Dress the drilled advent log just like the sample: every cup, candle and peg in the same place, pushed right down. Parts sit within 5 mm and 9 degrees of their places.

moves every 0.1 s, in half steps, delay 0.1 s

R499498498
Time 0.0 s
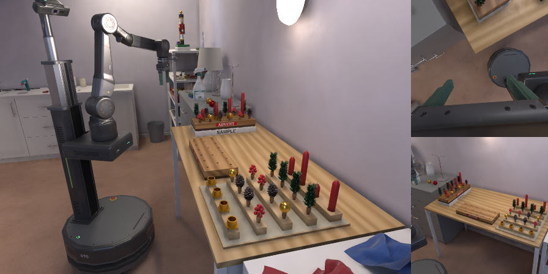C520 R435563673500600500481500402110e371476612

B501498501
B503494502
B506488504
B509482507
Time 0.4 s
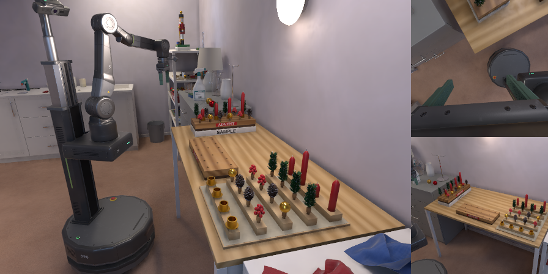C520 R435562671500600500482500402110e371476610

R500500496 B511475510
B514470511
B517464513
B520460515
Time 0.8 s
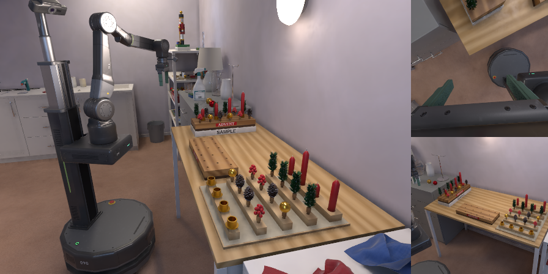C520 R436563660500600500485500401110e374476597

B522455517
B524451519
B526446521
B528443522
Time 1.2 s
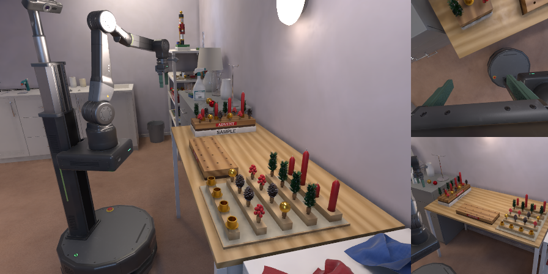C520 R439563643500600500491500400110e381476577

B529440522
B531438523
B532436524
B532435525
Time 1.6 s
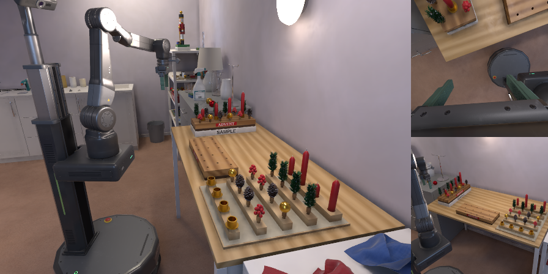C520 R444563622500600500497500400110e390476552

B532434526
B533434526
B533434525
B532435524
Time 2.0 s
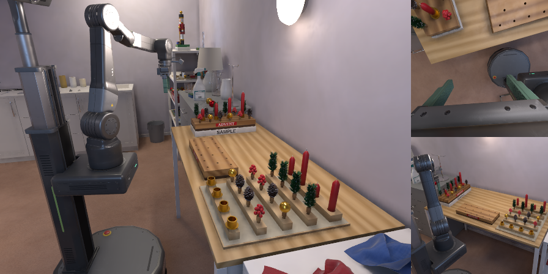C520 R450563599500600500505500400110e402476525

B531436524
B530438524
B529441523
B528445521
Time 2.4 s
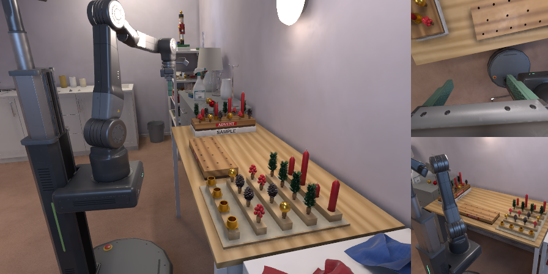C520 R458563578500600500512500401110e415476501

B526448520
B523452518
B521456517
B519461515
